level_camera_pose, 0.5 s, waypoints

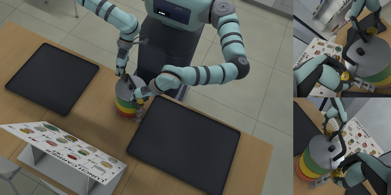R -28 942 661, 0 100 0, -36 0 -93, 19, tips 13 24 104, 20 56 105, 5 54 105. L 51 940 517, 0 100 -1, 99 0 17, 26, tips 16 -20 104, 19 -59 105, 5 -58 105. Base. Camera 1125, 7 87 49, 100 -8 0
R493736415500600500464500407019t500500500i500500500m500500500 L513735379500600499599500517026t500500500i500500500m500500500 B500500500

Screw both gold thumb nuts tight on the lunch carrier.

R494735415500600500431500427002t504531486i498483494m499486493 L513735379500600499599500517008t497490498i501506500m501506499
